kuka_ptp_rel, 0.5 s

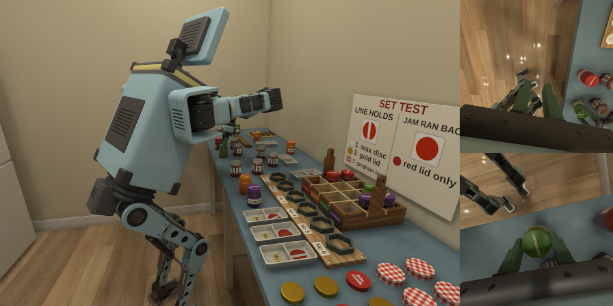R joints 125 10 -104 99 -73 70 113, 400 40 69, -23 12 -97, 50 87 -1, 47. L joints 121 75 -65 137 110 -107 114, 329 312 224, -1 0 -100, 75 -66 -1, 22. Torso joints 370. Base. Camera -410 -960 460, 62 72 -32, 76 -65 -1

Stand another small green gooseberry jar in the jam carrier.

R: PTP_REL {A1 2.29, A2 0.74, A3 2.09, A4 0.75, A5 2.27, A6 2.18, A7 0.24}
R: GRIP(36.3)
L: PTP_REL {A1 0.02, A2 0.03, A3 0.02, A4 0.07, A5 0.04, A6 0.00, A7 0.05}
